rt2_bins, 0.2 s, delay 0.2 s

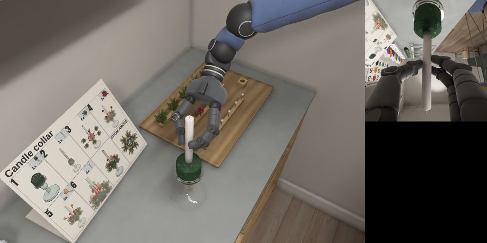R 712 -320 275, -4 82 -57, -100 -3 3, 12, tips 0 -17 176, 15 19 178, -15 15 177. Base. Camera 483 142 898, 32 -60 -73, -88 -47 0

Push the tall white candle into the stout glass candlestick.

0 129 128 127 128 128 128 255 128 129 127 128 129 129 128 128 128 128 128 128
